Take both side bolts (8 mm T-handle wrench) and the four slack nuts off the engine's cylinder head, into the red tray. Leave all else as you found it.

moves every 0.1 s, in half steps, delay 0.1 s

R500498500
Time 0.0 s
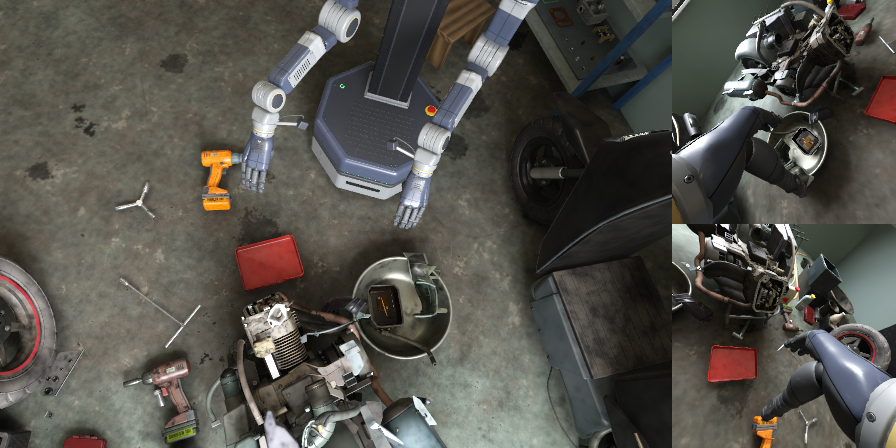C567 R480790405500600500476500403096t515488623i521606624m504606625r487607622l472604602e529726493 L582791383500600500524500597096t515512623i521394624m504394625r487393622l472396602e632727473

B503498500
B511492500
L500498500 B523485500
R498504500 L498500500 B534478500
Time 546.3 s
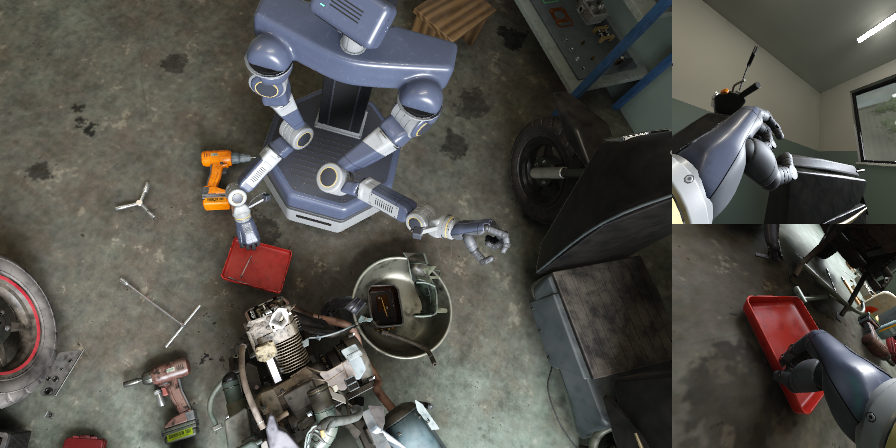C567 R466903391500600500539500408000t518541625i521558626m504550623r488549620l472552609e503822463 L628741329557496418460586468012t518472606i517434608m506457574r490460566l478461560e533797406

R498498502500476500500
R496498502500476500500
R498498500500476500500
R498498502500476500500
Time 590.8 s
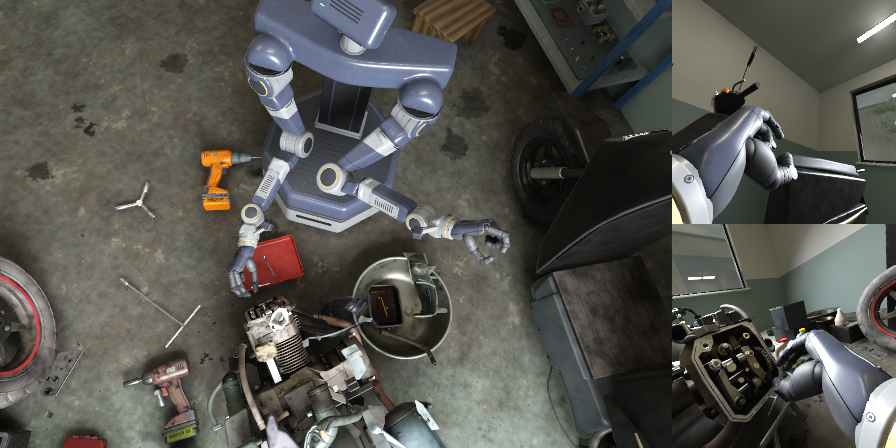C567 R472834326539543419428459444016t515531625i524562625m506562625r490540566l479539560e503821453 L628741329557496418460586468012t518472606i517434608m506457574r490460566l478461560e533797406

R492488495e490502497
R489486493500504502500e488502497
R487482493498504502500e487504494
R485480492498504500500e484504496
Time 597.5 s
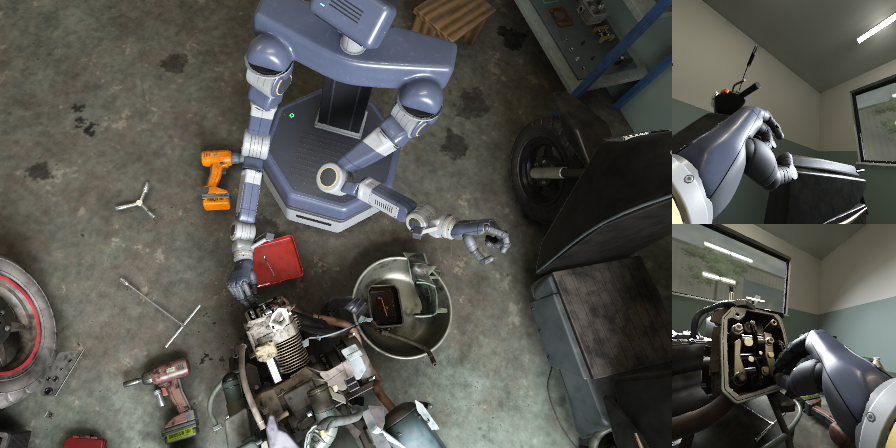C567 R476839318539543419466425444001t515539624i524558625m506552623r491540559l479540553e469823449 L628741329557496418460586468012t518472606i517434608m506457574r490460566l478461560e533797406

R500496498461458580500
R502498498461454584500t504510497i498492497m500499500
R502502496461454584500t502506498i499499500m500498499r500502500l500501500
R502502496461456584500t502507498
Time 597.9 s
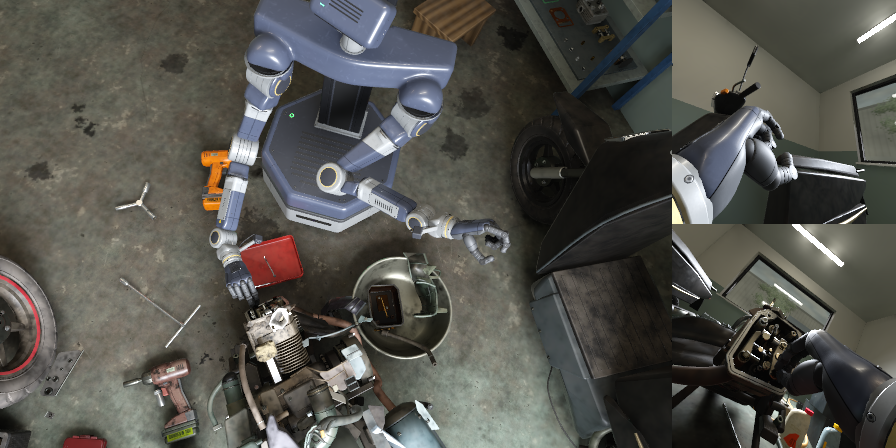C567 R475838319538543418526410465000t515544622i523553623m506553624r490541557l479541551e458817439 L628741329557496418460586468012t518472606i517434608m506457574r490460566l478461560e533797406

R502502496463456584500t501508497i500497499m500497498
R502502496463456584500t501509496
R504502496461456584500t501510496i499495498m500496498
R504502496461456584500
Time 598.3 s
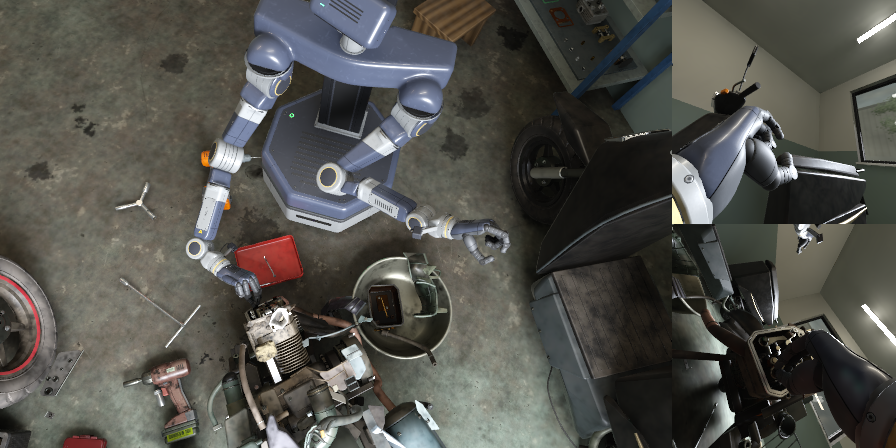C567 R475838319538543418580440506000t516545622i523554624m506552623r490543557l478541552e447807427 L628741329557496418460586468012t518472606i517434608m506457574r490460566l478461560e533797406

R504502496463456584500
R502502496463456584500
R502504496461454584500r500501499l500501499
R502504496461454584500
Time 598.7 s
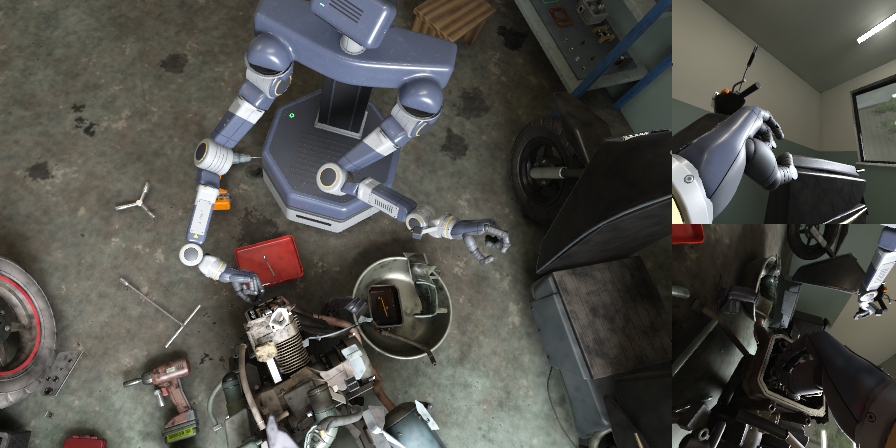C567 R475837318538543418590503544000t516545622i523554624m506552623r490543557l478541552e440797420 L628741329557496418460586468012t518472606i517434608m506457574r490460566l478461560e533797406

R502504496461456584500
R502504496461456584500
R502504496461456584500
R502504496459456584500
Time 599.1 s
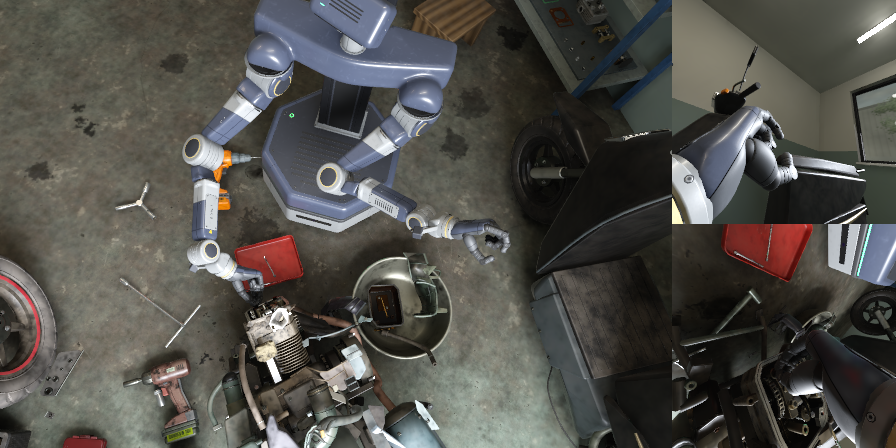C567 R475837318539543419550565558000t516545622i523554624m506552623r490543556l478542551e434789419 L628741329557496418460586468012t518472606i517434608m506457574r490460566l478461560e533797406

R500506496459456584500
R501504494461456582500
R501504494461456582500
R501504494463460578500i499496499
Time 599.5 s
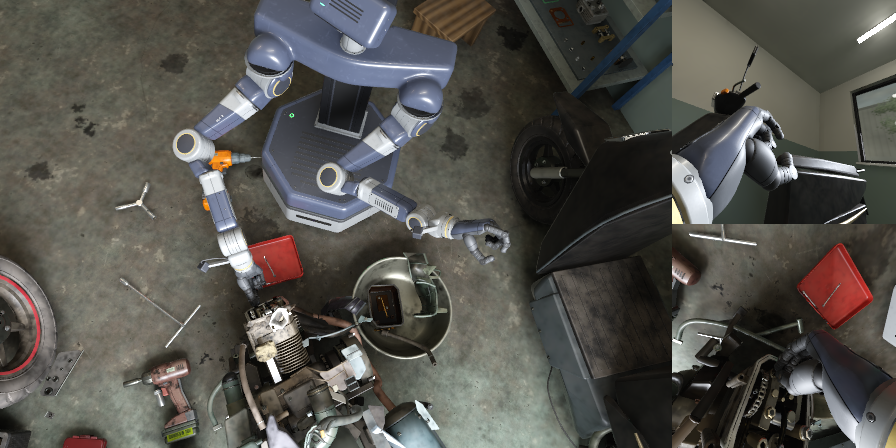C567 R476837319539543418483590539000t516544622i523554624m506552623r490543556l478542551e429781418 L628741329557496418460586468012t518472606i517434608m506457574r490460566l478461560e533797406

R501502494476474550500t501505498i500499500m500500499r500499501l501499502
Rt500495500i500504501m500506501r500499504l500499503
Rt499489501i501508501m500510502r500496507l501498507
Rt499487503i501508502m501510503r500498507l500499504
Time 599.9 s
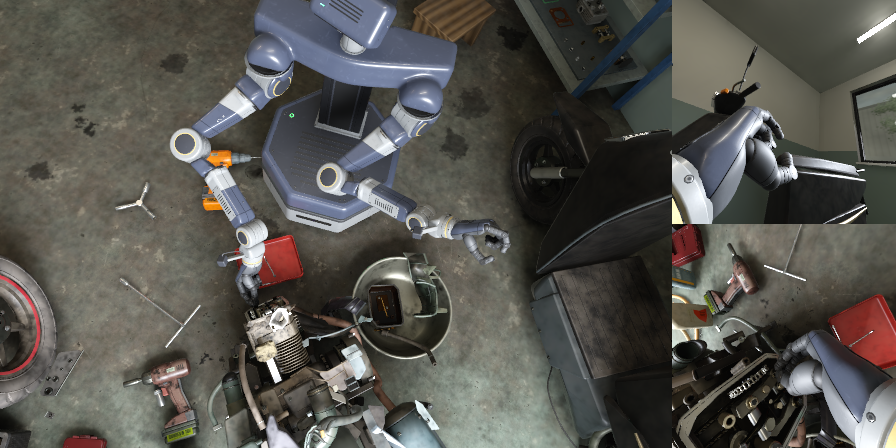C567 R476837319539543419445582516000t516544622i523554624m506553623r490542558l478541552e428777416 L628741329557496418460586468012t518472606i517434608m506457574r490460566l478461560e533797406

R503500494t500486503m501507502
Rt501486503m500502500r500500502l500500502
Rt501485503r500500502
Rt501486503m500499500
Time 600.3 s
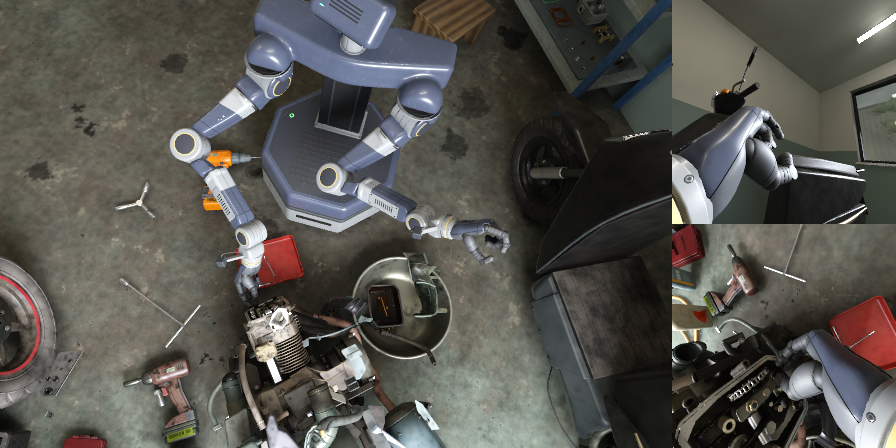C567 R475838319539543419445582517010t514538622i524562626m507563625r490540565l478540557e428777416 L627741329557496418460586468012t518472606i517434608m506457574r490460566l478461560e533797406

Rt500499501l500499501
Rt500503500i500499499
R500498500500502498500t500504500
R498498502510512481500
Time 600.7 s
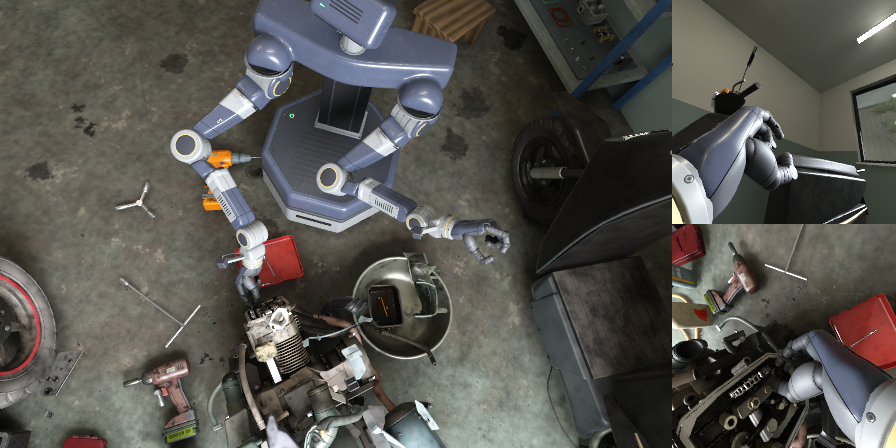C567 R476838318540543419445582516018t515529625i524562625m507562625r490540566l478539559e429777415 L628741329557496418460586468012t518472606i517434608m506457574r490460566l478461560e533797406

R497498506521522458500
R498496504531534435500
R498498502539542420500
R500498500540546412500
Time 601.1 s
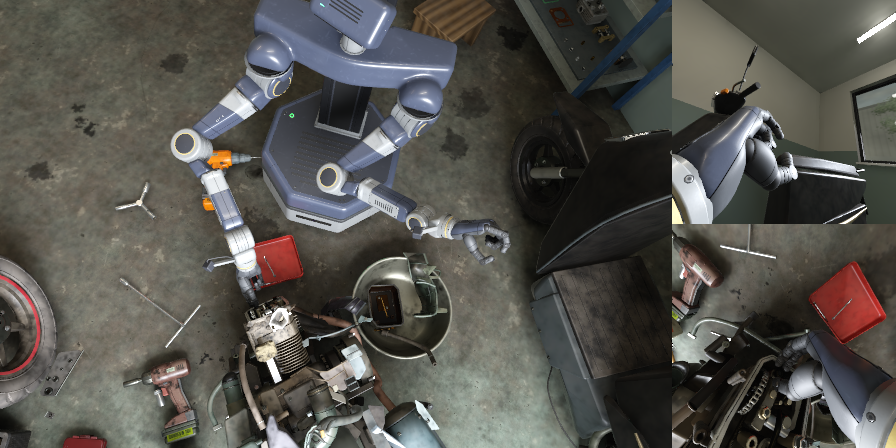C567 R475838318539543418483590540016t515531625i524561625m507562625r490540566l478539559e429779417 L628741329557496418460586468012t518472606i517434608m506457574r490460566l478461560e533797406

R500498500542546410500
R500498502542546410500
R500500502542546412500t501500500
R502500500542546412500
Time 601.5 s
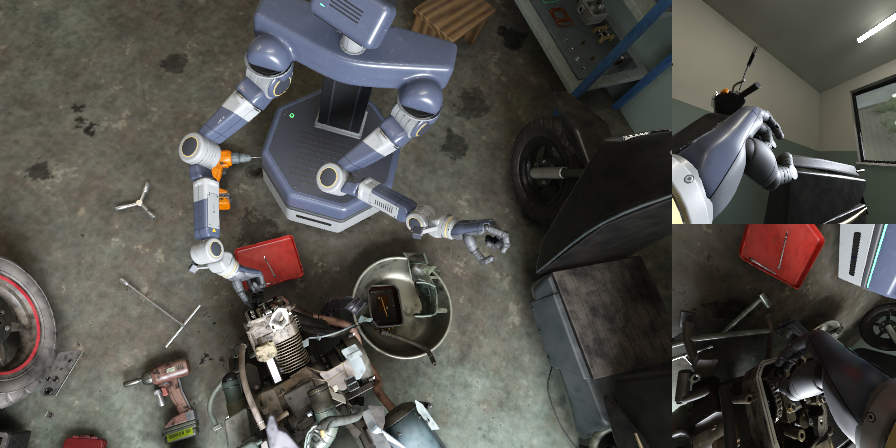C567 R475838318539543418556560558015t515532625i524561625m507562625r490540566l478539559e433787419 L628741329557496418460586468012t518472606i517434608m506457574r490460566l478461560e533797406

R502500500542548410500
R502500502540548410500
R500500502540546412500
R500500500542546412500
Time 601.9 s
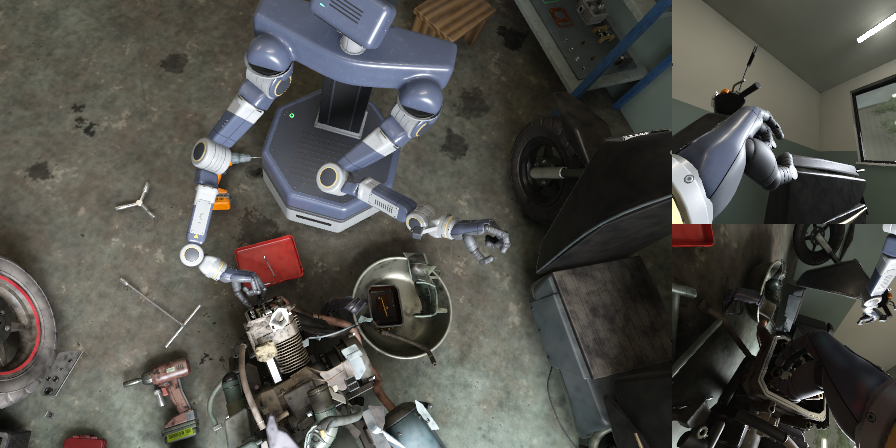C567 R475838319538543418592490538015t515532625i524561625m507562625r490540566l478539559e439796420 L628741329557496418460586468012t518472606i517434608m506457574r490460566l478461560e533797406

R502500502542546412500
R502500502542546412500
R502498502540548412500
R502498502540548412500
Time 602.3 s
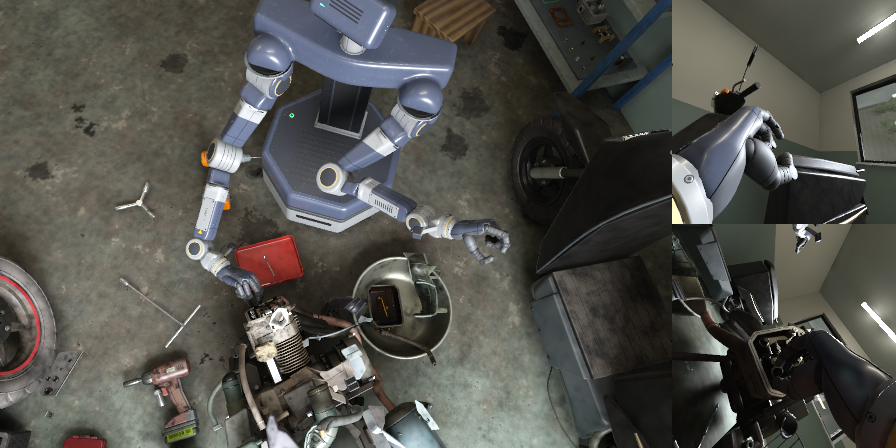C567 R475838319539544419568427494015t515532625i524561625m507562625r490540566l478539559e447807428 L628741329557496418460586468012t518472606i517434608m506457574r490460566l478461560e533797406

R502498502542548412500
R502498500542546412500
R502498500539546416500
R504498502534538429500
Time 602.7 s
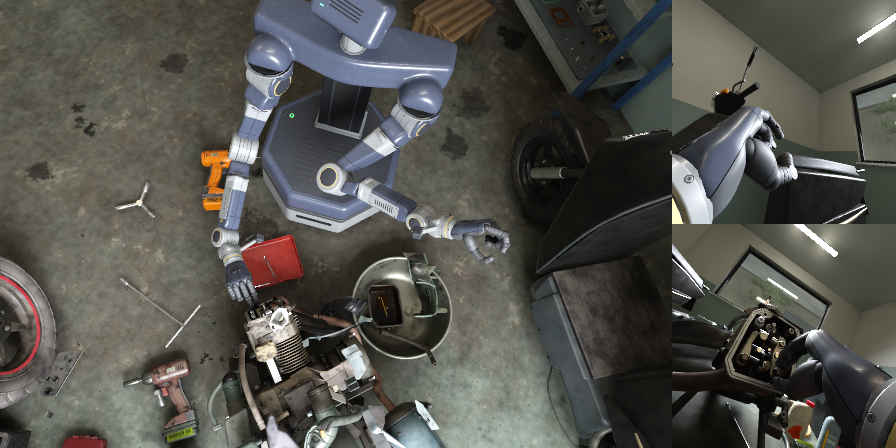C567 R475838319539543419501412453015t515532625i524561625m507562625r490540566l478539559e459819442 L628741329557496418460586468012t518472606i517434608m506457574r490460566l478461560e533797406

R504498502526528449500
R502498498513516471500
R504500496t500505500i500497501m500496500
Rt500506500m500495500
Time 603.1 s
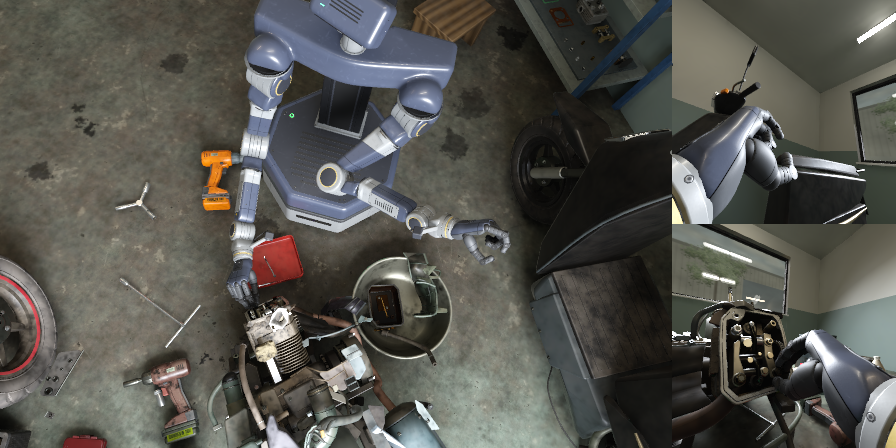C567 R476838319540543419464426443014t515532625i524561625m507562625r490540566l478539559e468823450 L628741329557496418460586468012t518472606i517434608m506457574r490460566l478461560e533797406

Rt500506500i500495500m500495500
Ri500493500m500494500
Rt500504499i499497499m500498499
Rt501511496i498495498m499496497r500500498l501500499
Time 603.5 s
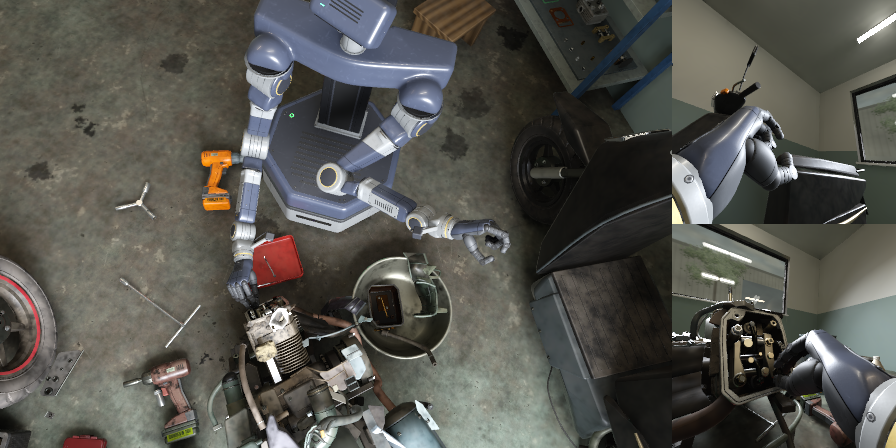C567 R476838318539543419464426443007t515536625i525557627m507557626r490540566l478539559e468823449 L628741329557496418460586468012t518472606i517434608m506457574r490460566l478461560e533797406

Rt502518493i498493496m499493495r500500497l501500497
R500498500t502519493i498491497m499491496r500500497
Rt502515494i498493497m500492496r500500497l501500497
Ri498492497m500495498r500500497
Rt505515495i498489496r500500497l500501498
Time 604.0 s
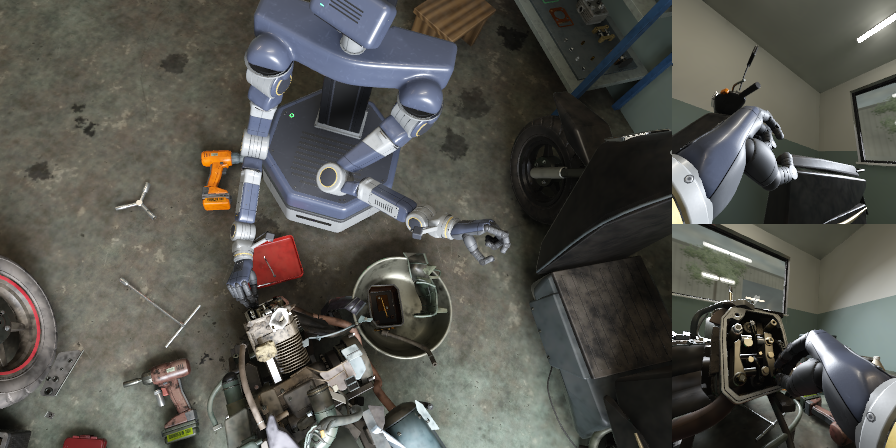C567 R476839318539543419464426443000t513540624i524558626m506552623r490540563l479539556e468823449 L628741329557496418460586468012t518472606i517434608m506457574r490460566l478461560e533797406

Rt505515495m500500501r500500497l500500498
Ri497488496r500500497l500500498
R502496498497498506500t506515494i497488495l500501498
R502496498482482534500
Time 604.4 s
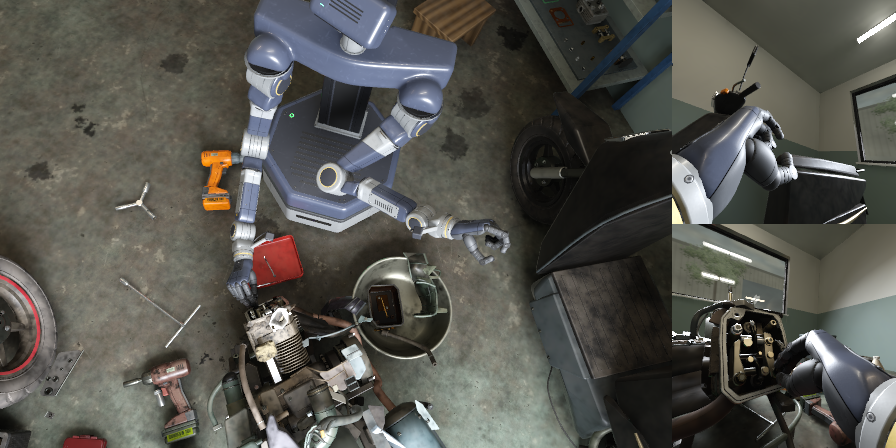C567 R476839319539543419464426443000t513540623i525558626m506551623r491540559l479540553e468823449 L628741329557496418460586468012t518472606i517434608m506457574r490460566l478461560e533797406

R500496498468464567500m500501500r499501499l500501499
R502496498461456580500
R502498498461456582500
R502498498461454584500m500501501r500501499l500501499
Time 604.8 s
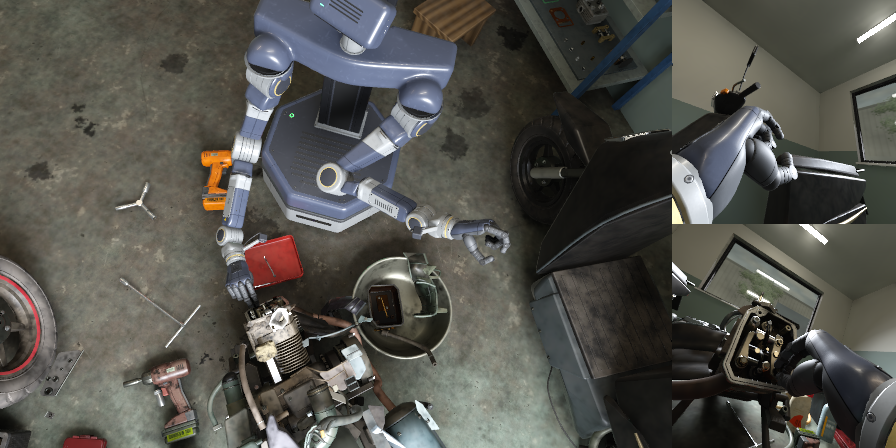C567 R475839318539543419508410456000t513540623i525558626m506551623r490541557l479541552e460819442 L628741329557496418460586468012t518472606i517434608m506457574r490460566l478461560e533797406

R504498498461454584500
R504498498461454584500
R504500500461454584500t506514495i496487495r500502499
R504500500461454584500
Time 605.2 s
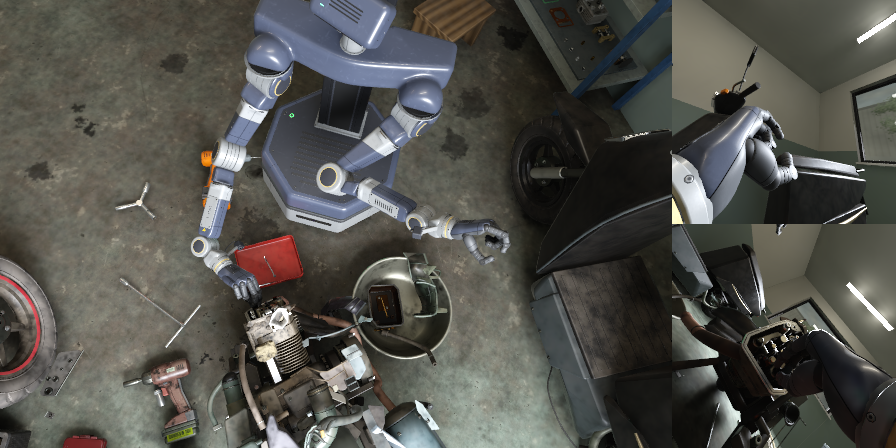C567 R475838318538543418569428495000t513541623i525558626m506552623r490541557l478542551e448809429 L628741329557496418460586468012t518472606i517434608m506457574r490460566l478461560e533797406

R504502498461454584500t506508498i497488496m501503502
R502504496461456584500t500503499i500497499m500501500r500500501l500499501
R503504494461456584500i501498500r500499502l501499502
R503502494461456584500t500505498i500498499m500498499
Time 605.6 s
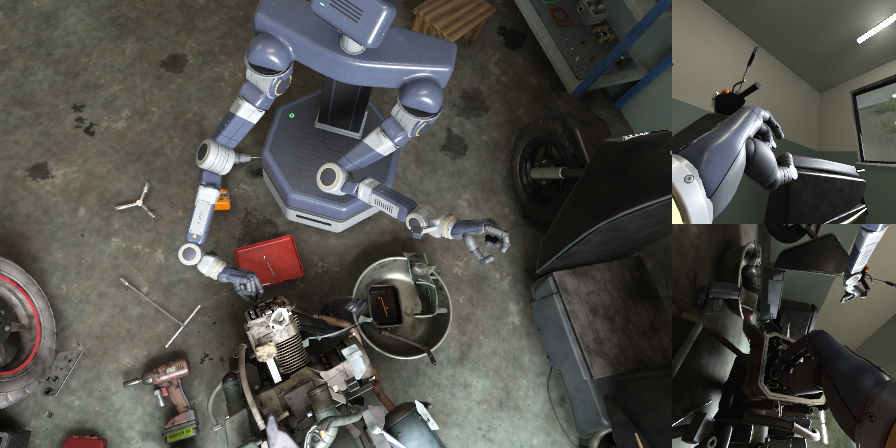C567 R475837319539542418592486537000t516544623i523554624m506554624r490543556l478542551e441798421 L628741329557496418460586468012t518472606i517434608m506457574r490460566l478461560e533797406

R504502496461456584500t500505498i499496499m500497499
R504504496461456584500t500506498
R502504496461456584500t500508497i499496498m500496498
R502504496461456584500
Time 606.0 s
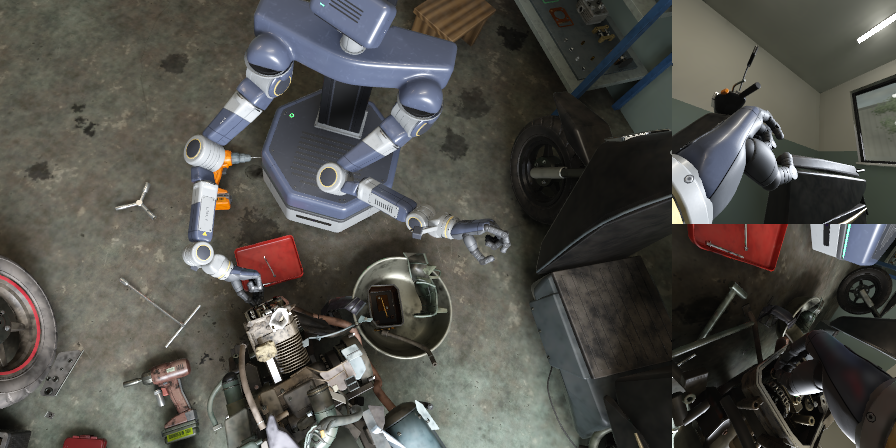C567 R475837319539543418564551557000t516544622i523554625m506554624r490542558l479541553e435790419 L628741329557496418460586468012t518472606i517434608m506457574r490460566l478461560e533797406

R503504494461456584500t501510496i499495498m500496498r500501499l500501499
R503504494459456584500
R503504494459456584500e491468487
R503504494461456584500
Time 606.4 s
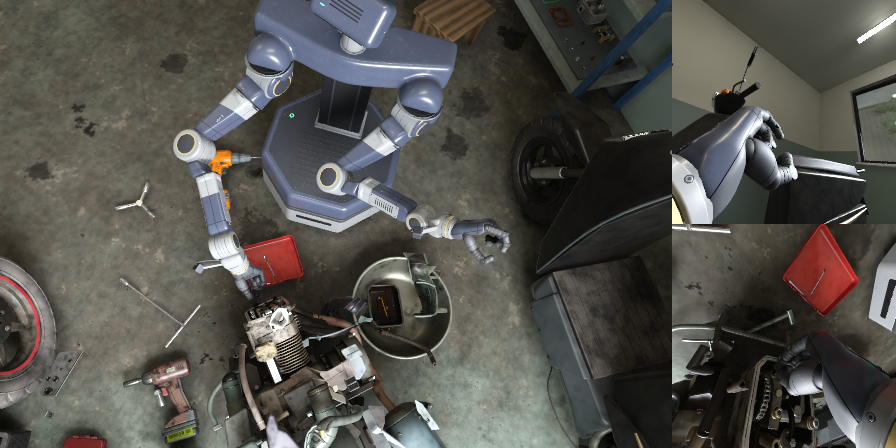C567 R475837319539543418500589546000t516544622i523554624m505554624r490543557l479542552e429781418 L628741329557496418460586468012t518472606i517434608m506457574r490460566l478461560e533797406

R503504494463460578500r499500499l500500499
R503504494476474550500t500505498i500498499m500498499r500499501l500499501
Rt499495500i500504500m501504500l501498503
Rt499488502i500507501m501508501r500499505l500498504
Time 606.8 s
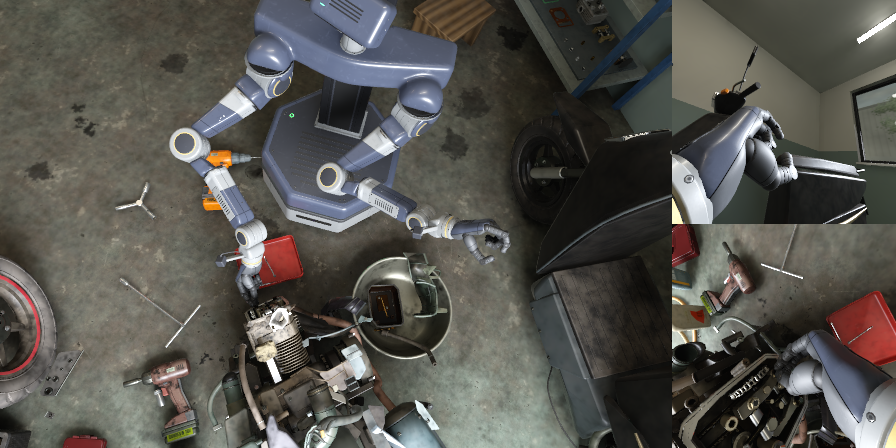C567 R476837319539542418446582517000t516544622i523554624m505554624r490542557l478542552e428776416 L628741329557496418460586468012t518472606i517434608m506457574r490460566l478461560e533797406

Rt499487502i500508501m501508502r500499505l500499503
Rt500486503r500499503
Rt500486503i501502500r500500502l500500502
Rt500485504r500500502
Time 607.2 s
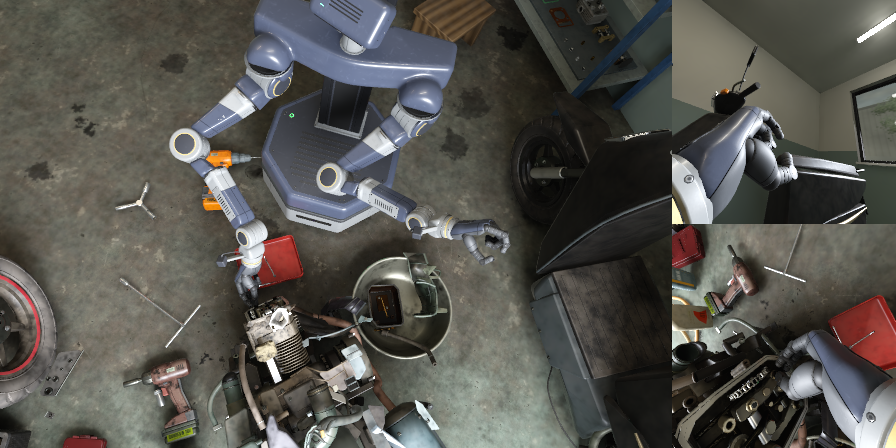C567 R475838319539543418445582517007t515540622i523562625m506562625r490541562l478540556e428776416 L627741329557496418460586468012t518472606i517434608m506457574r490460566l478461560e533797406

Rt500491502
Rt500502500r500500502l501500502
Rt500504500
Rt500504500r500500502
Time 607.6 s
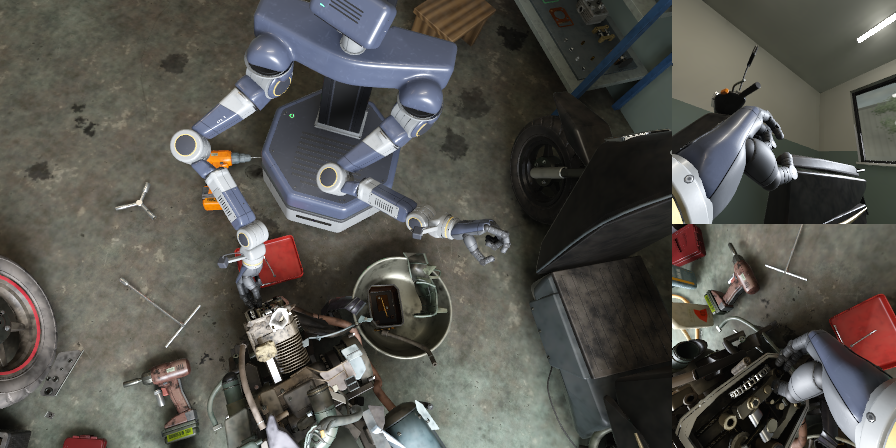C567 R476838318539543419445582516019t515528625i524562625m506562625r490541565l478539558e429776415 L628741329557496418460586468012t518472606i517434608m506457574r490460566l478461560e533797406

Rr500499501l500500501
R498498502
R498500502
hold
hold
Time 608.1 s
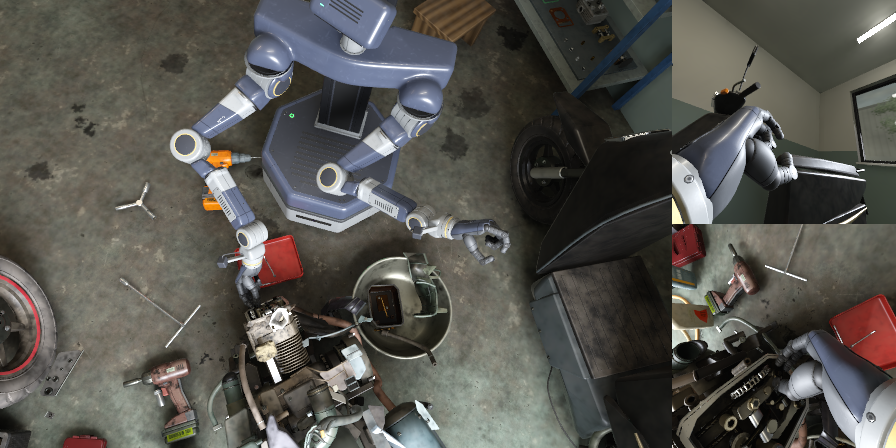C567 R476838318539543418445582516016t515531625i524562625m506562625r490540566l478539559e429776415 L628741329557496418460586468012t518472606i517434608m506457574r490460566l478461560e533797406

hold
R498498502510510481500
R498496504521522456500
R498496504531534435500
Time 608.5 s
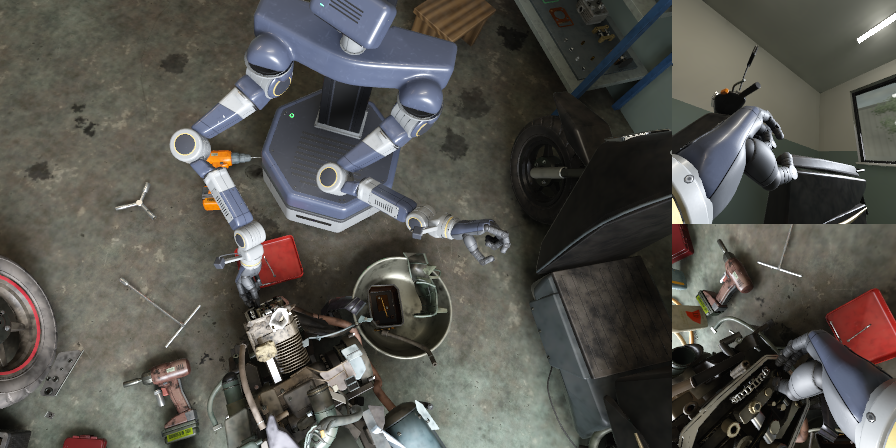C567 R475838318539543419454586524016t515531625i524562625m506562625r490540566l478539559e429776415 L628741329557496418460586468012t518472606i517434608m506457574r490460566l478461560e533797406

R498498502539542420500
R498498502542546412500
R500500502542548410500
R502500500542546410500
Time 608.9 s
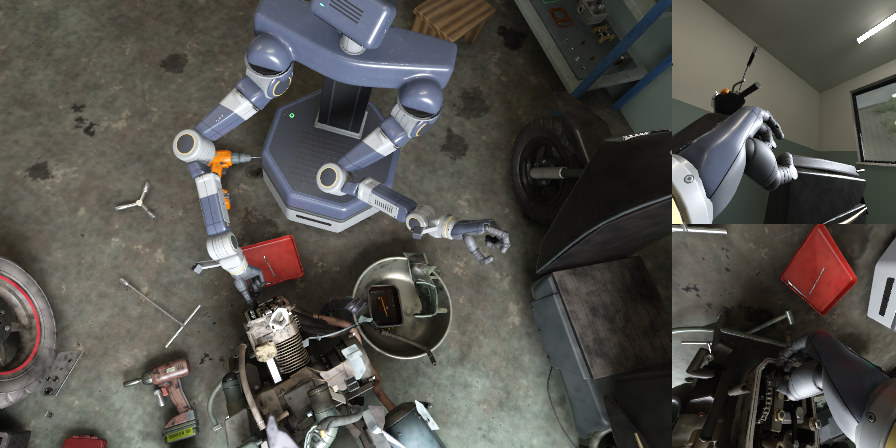C567 R475838319538543418521582553016t515531625i524562625m506562625r490540566l478539559e430782418 L628741329557496418460586468012t518472606i517434608m506457574r490460566l478461560e533797406

R502498500540546410500t500500499
R502498500540546412500
R500500502542546412500
R500500502542546410500
